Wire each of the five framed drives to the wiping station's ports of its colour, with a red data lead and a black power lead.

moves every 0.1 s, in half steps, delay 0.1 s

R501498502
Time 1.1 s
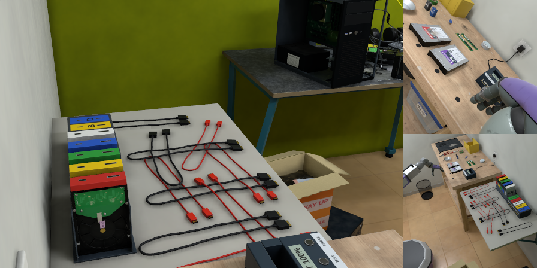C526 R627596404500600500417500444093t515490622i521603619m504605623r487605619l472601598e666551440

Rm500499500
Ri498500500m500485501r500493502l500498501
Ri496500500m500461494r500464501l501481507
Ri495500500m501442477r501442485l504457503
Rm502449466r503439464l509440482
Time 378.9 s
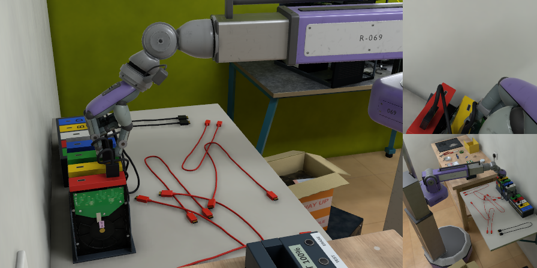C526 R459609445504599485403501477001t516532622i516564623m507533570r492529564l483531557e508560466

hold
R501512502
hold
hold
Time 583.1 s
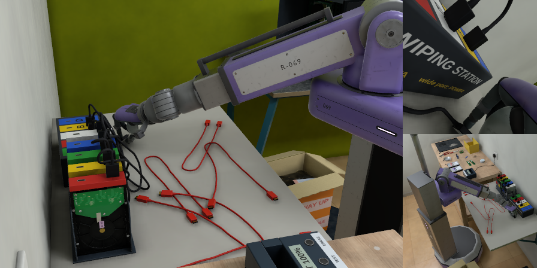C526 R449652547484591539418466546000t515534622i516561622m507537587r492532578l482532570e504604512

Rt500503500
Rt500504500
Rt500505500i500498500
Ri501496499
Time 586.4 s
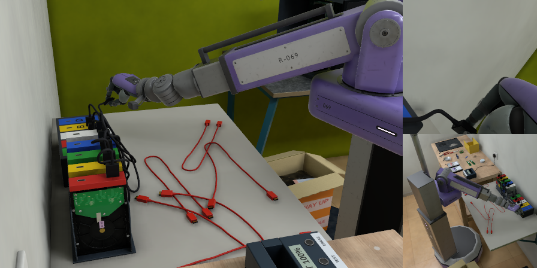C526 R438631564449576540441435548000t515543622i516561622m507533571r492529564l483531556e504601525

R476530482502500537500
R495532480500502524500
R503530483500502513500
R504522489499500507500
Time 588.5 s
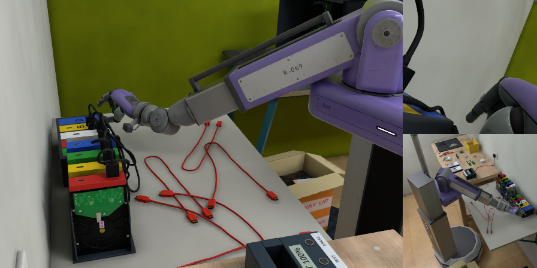C526 R432638560430558541463421549010t515528622i516572622m507535581r492530572l482531565e500619522

R506494499i499497500m500501503r499501503
R512490501i500497500r499501503l500501502
R516488501i500497500l500501502
R521484501r500500501
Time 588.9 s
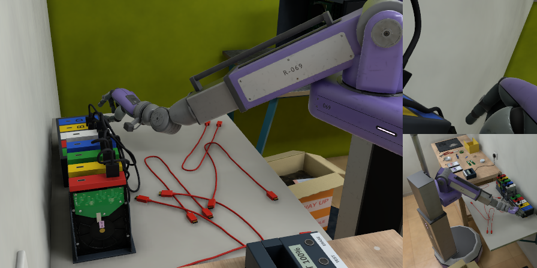C526 R433637560430558541463421549010t515528622i515569622m507536586r491531577l482531569e501618522

R523482502l500501502
R526480503
R526480503
R518486500
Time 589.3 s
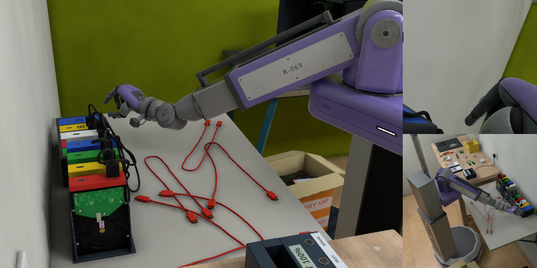C526 R438634561430559541463421549009t515528622i515567622m507536586r491531578l482532570e506615522

hold
R500498500
hold
hold
R502488499512514488500t500494500i500506500
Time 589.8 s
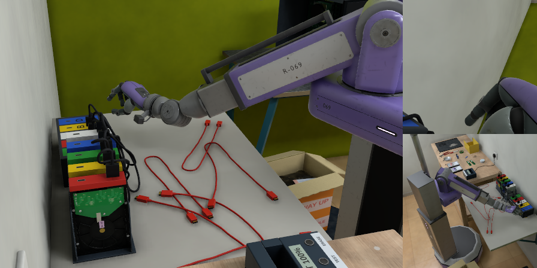C526 R440632561430558541463421549009t515528622i515567622m507536586r491531578l481532571e508613522

R501476502522528476500
R501470502526534466500
R499474503522532461500
R496474502517530457500
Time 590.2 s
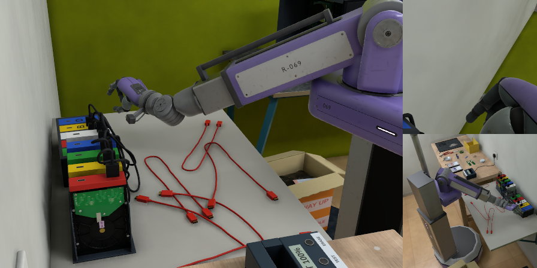C526 R440629562445561557459421546017t515523622i515573622m507536586r491531578l481532571e503609517

R494476501513528452500
R491478500506522446500
R489480501502518444500
R485482501497510442500
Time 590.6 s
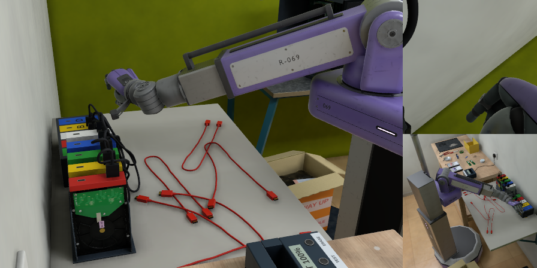C526 R440625563478568570444432548018t515522622i515573622m507536586r491531578l481532571e493599512

R482486500492504442500
R481488498487496440500
R483490497484488441500
R483492497480480443500
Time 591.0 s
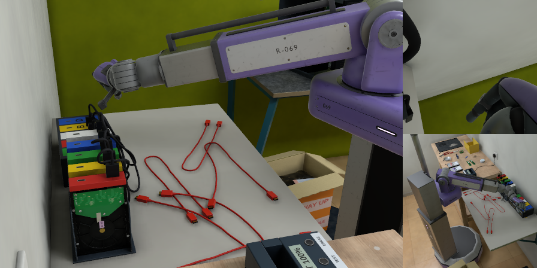C526 R438622563509574567425461553018t515522622i515573622m507536586r491531578l481532571e481587512

R483494497479472446500
R482496495479466450500
R484496494477460456500
R484498494478456462500
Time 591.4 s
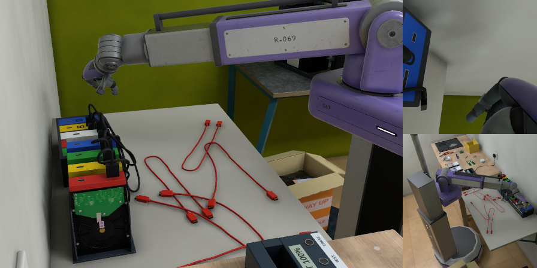C526 R436622562525576560411495544018t515522622i515573622m507536586r491531578l481532571e473577518

R483500492478454468500
R481504491483458477500
R478510491486464484500
R478516491490470489500
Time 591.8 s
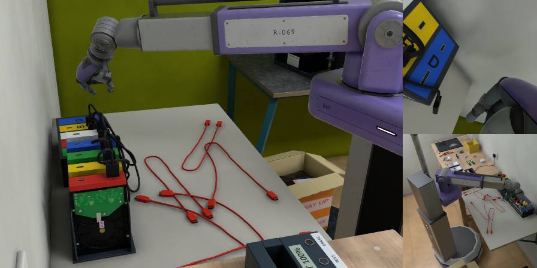C526 R432622560527578556404525512018t515522622i515573622m507536586r491531578l481532571e469571525

R481520491492476493500
R483526492493480494500
R485530492494484496500
R488534493496490497500
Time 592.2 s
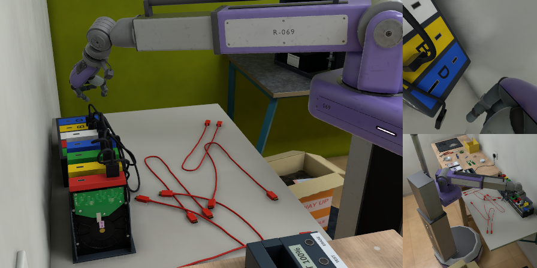C526 R427626559522580556405531493018t515522622i515573622m507536586r491531578l481532571e466572528

R490532494497494499500
R496520495
hold
R502500499
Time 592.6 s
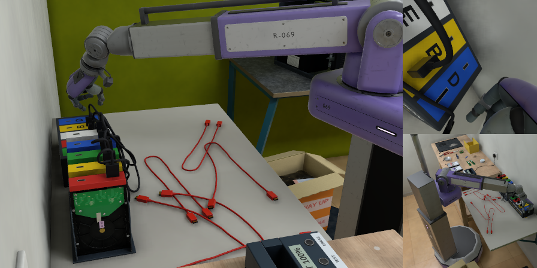C526 R425632558520581556406532488018t515522622i515573622m507536586r491531578l481532571e464577529

hold
hold
R504508503499500498500t500502500
R504520505i500499500
R503524505498498496500t500502500
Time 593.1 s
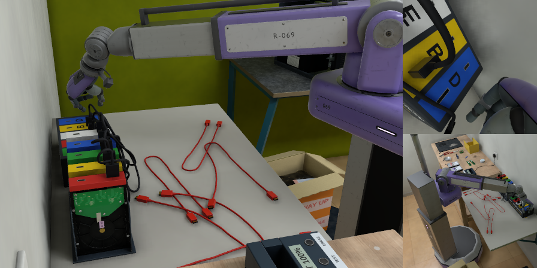C526 R425633558520581555406532488017t515522622i515573622m507536586r491531578l481532571e464578529

R503522505498498496500
R502518504i500499500
R504518503499500498500i500499500
R504516503499500498500i500500501
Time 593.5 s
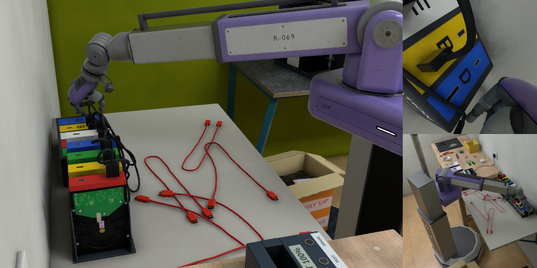C526 R425637559522581555407534486015t515524622i515572622m507536586r491531578l481532571e463581531

R502514504498500496500t500505499i500498500r500500499l501500499
R501508502t500501500i500502500l501500500
Ri500499500
hold
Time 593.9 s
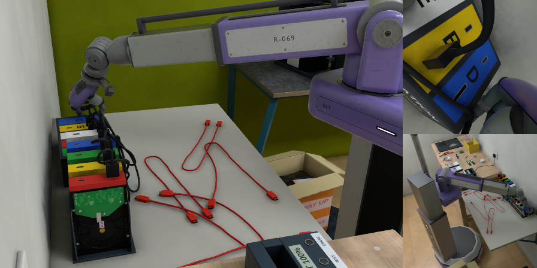C526 R426641559523581554408536486012t515526621i515571623m507536586r491531578l482532570e462584532

hold
Rt500499500
hold
Rt500503500i500496499
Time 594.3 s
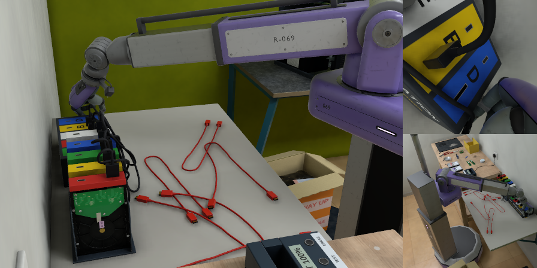C526 R426641560523581554408536486013t515525622i515571623m507536586r491532578l482532570e462584532

Rt500504500i500494499
Rt500504500i500496500
Rt500504500i499500500
Rt500504500i500499500
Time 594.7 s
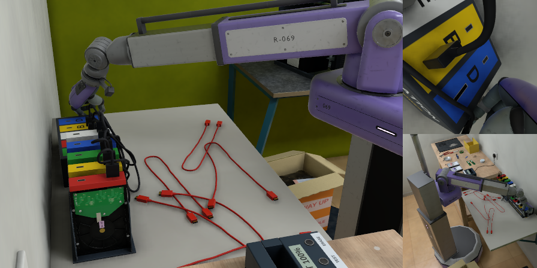C526 R426641559523581554408536486008t515528622i515566623m507536586r491532578l482532570e462584532

Rt500499500i500496499
Rt500501500i500499500
Rt501510497i501491499m500500499r500499498l501500499
Rt502520493i502483496m500498496r500499496l501499497
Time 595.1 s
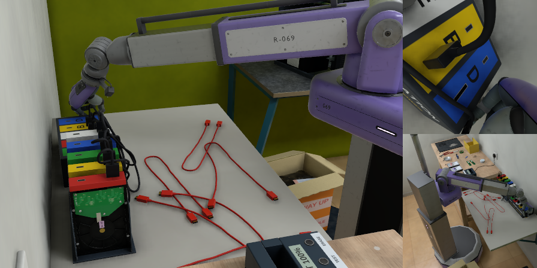C526 R426641559523581554408536486007t515529622i515566623m507536586r491532578l482532570e462584532

Rt503524490i504476493l502499496
Rm500498496r500499496l502499496
Rt503524491i504476493m500498496r500499496l502500496
Rm500499496r500499496l501499496
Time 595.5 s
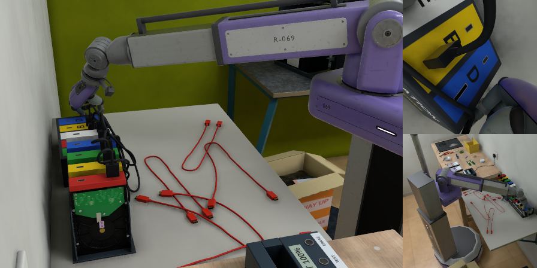C526 R426641560523581554408536486003t515531621i516564623m507534582r491530575l483531566e462584532

Rm500499496r500499496l501499496
Rt503524490m500499496r500499496l501499496
R502494499m500499496r500499496
R502488499m500499496r500499496
R502482499m500499496r500499496l500501499
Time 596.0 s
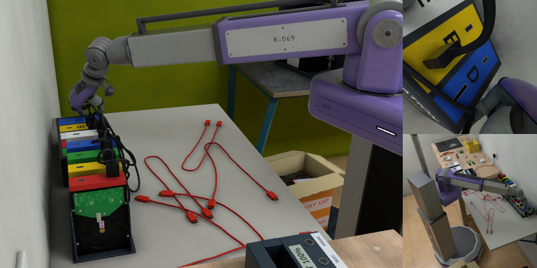C526 R426641559523581554408536486002t515531622i516564622m507532576r492529569l484530560e462583532

R502482499
Rm500500497r500500496l500501499
hold
hold
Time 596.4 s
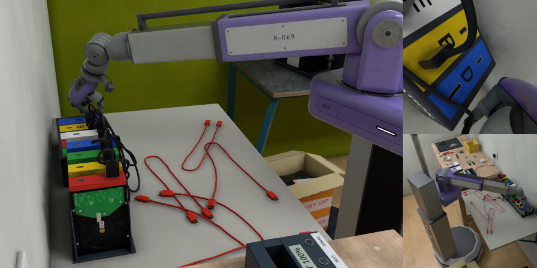C526 R426638559523581554408536486002t515531622i516564622m507531572r492528566l483530558e462581532

R498486501495500503500t504529487i504473491m500501499r500501498
R496474502490498502500t506538479i507463483
R495468503486498502500t506539478i506461482r500501498
R496470502482500504500t507540478i505459480
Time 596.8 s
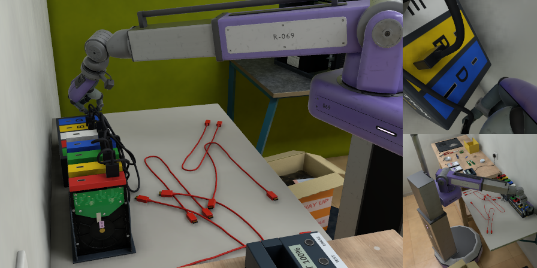C526 R425636559522583552407534485002t514532621i519564623m507532570r492529565l483531557e463579533

R496470497480500505500t508540478
R497470495478500506500
R498474492476500505500
R502476490471500505500
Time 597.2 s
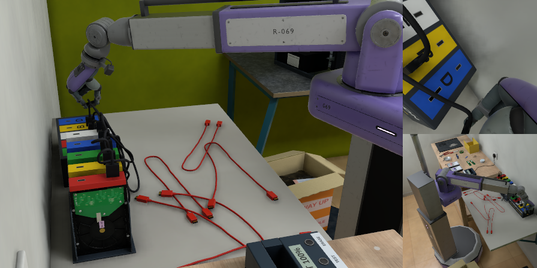C526 R424630559519589541407529480002t515532622i516564622m507533570r492529565l483531557e463573538

R503480488468500506500
R505482487464500508500
R506486484461498507500
R505488482461498507500
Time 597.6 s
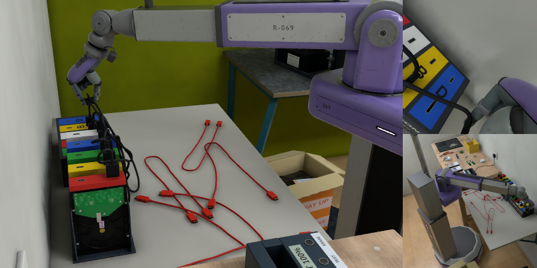C526 R424627556515597521405521475002t515532622i516564622m507533570r492529565l483531557e465570546

R504492480466500507500
R505496478468500506500
R507498477474500506500
R507502477478500504500
